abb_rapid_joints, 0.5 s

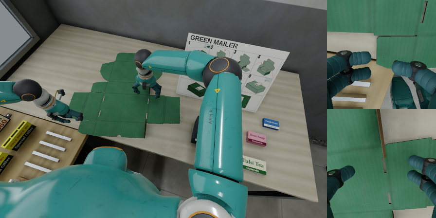R joints 105 36 -100 79 -79 64 -24, 528 -46 54, 3 3 -100, -7 -100 -4, 74, tips 0 -46 144, 12 44 145, -12 45 145. L joints 76 87 -79 128 -93 62 -31, 355 266 57, 1 -15 -99, 1 -99 15, 25, tips 0 22 129, 12 -21 131, -12 -21 131. Torso joints 463. Base. Camera 99 -154 706, 47 3 -88, 8 -100 1
T_ROB_R: MoveAbsJ [105.2,35.6,-99.9,79.2,-78.7,64.1,-23.6], vmax, fine, tool0;
T_ROB_R: g_MoveTo 73.8;
T_ROB_R: Set_thumb [0.0,-46.4,143.9];
T_ROB_R: Set_index [11.5,44.2,145.0];
T_ROB_R: Set_middle [-11.5,44.8,144.9];
T_ROB_L: MoveAbsJ [75.8,87.3,-79.0,128.2,-93.2,62.0,-31.1], vmax, fine, tool0;
T_ROB_L: g_MoveTo 25.2;
T_ROB_L: Set_thumb [0.0,21.8,129.2];
T_ROB_L: Set_index [11.5,-20.5,130.6];
T_ROB_L: Set_middle [-11.5,-20.6,130.5];
Set_torso [462.9];
Set_base [0.0,0.0,0.0];

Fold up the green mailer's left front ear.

T_ROB_R: MoveAbsJ [105.1,39.8,-98.5,86.2,-73.6,56.1,9.6], vmax, fine, tool0;
T_ROB_R: g_MoveTo 80.0;
T_ROB_R: Set_thumb [0.0,-49.1,145.2];
T_ROB_R: Set_index [11.5,48.4,147.0];
T_ROB_R: Set_middle [-11.5,47.8,146.9];
T_ROB_L: MoveAbsJ [74.3,86.7,-79.3,127.3,-94.1,60.3,-31.6], vmax, fine, tool0;
T_ROB_L: g_MoveTo 25.1;
T_ROB_L: Set_thumb [0.0,22.0,129.3];
T_ROB_L: Set_index [11.5,-20.7,130.7];
T_ROB_L: Set_middle [-11.5,-20.7,130.6];
Set_torso [461.9];
Set_base [-0.1,-0.1,0.0];
